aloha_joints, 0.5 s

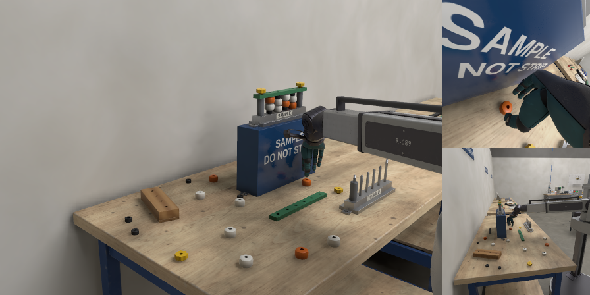R joints 48 84 157 -20 -52 34, 514 -579 56, 0 -1 -100, 26 -96 1, 44, tips 15 18 122, 22 77 123, 4 77 123, -12 78 120, -28 79 107. Torso joints 670. Base. Camera 209 807 526, 39 -88 -27, -91 -41 0
[0.845, 1.471, 0.157, -0.351, -0.902, 0.598, 0.47, 0.015, 0.018, 0.122, 0.022, 0.077, 0.123, 0.004, 0.077, 0.123, -0.012, 0.078, 0.120, -0.028, 0.079, 0.107, 0.670, 0.000, 0.000, 0.000]

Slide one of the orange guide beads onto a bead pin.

[0.844, 1.422, 0.161, -0.366, -0.857, 0.622, 0.43, 0.015, 0.021, 0.122, 0.021, 0.070, 0.123, 0.004, 0.076, 0.123, -0.012, 0.076, 0.120, -0.028, 0.070, 0.108, 0.670, 0.000, 0.000, 0.000]
